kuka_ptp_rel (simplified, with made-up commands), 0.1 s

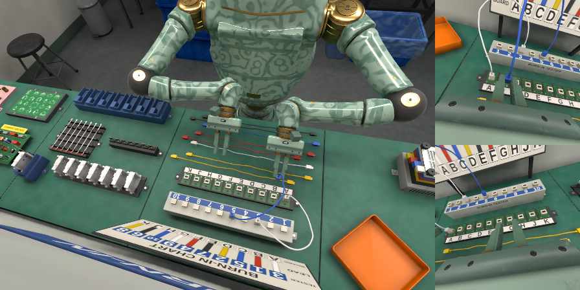R joints 84 24 -107 128 57 -121 150, 456 -63 133, 81 2 -58, 2 -100 -1, 21. L joints 82 41 -106 129 42 -103 134, 489 146 117, 81 1 -58, 1 -100 0, 13. Torso joints 343. Base. Camera 812 88 818, -47 -21 -86, -26 96 -9

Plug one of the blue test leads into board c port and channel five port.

R: PTP_REL {A1 0.58, A2 1.80, A3 -0.55, A4 0.86, A5 -1.06, A6 1.54, A7 -0.99}
L: PTP_REL {A1 -0.87, A2 -2.34, A3 -0.55, A4 -3.77, A5 -1.49, A6 1.97, A7 -0.23}
L: GRIP(0.0)
SET_torso({t1 0.9})
